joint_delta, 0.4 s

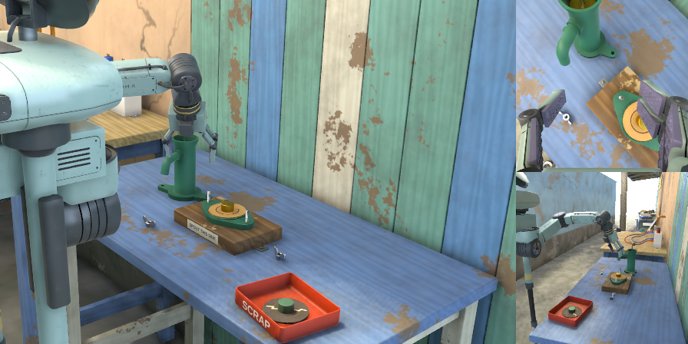R joints -90 108 77 113 -87 -85 106, 675 290 178, 31 32 -89, 73 -68 1, 94. Torso joints 601. Base. Camera -288 -1020 727, 63 70 -34, 75 -66 4

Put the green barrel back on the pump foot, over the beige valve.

R357411452550569651794500 B500500500
